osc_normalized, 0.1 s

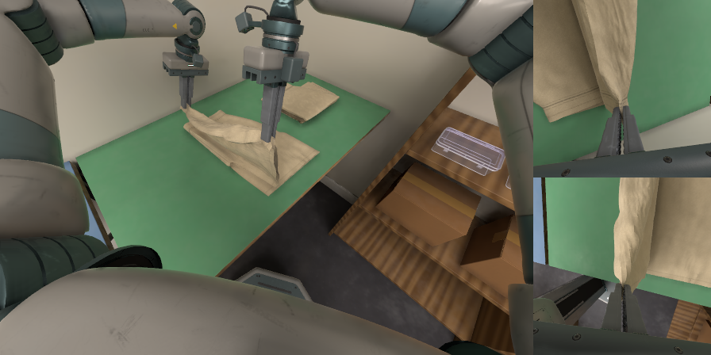R 443 97 231, -28 5 -96, 82 -51 -27, 4. L 650 465 122, -15 32 -94, -81 51 30, 5. Base. Head 14 54. Camera 126 20 520, 56 14 -82, 25 -97 0

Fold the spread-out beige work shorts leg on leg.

[-0.033, 0.020, 0.009, -0.011, -0.023, -0.001, 1.00, -0.015, 0.013, 0.009, 0.000, 0.000, 0.000, 0.96, 0.000, 0.000, 0.000, 0.000, 0.000]
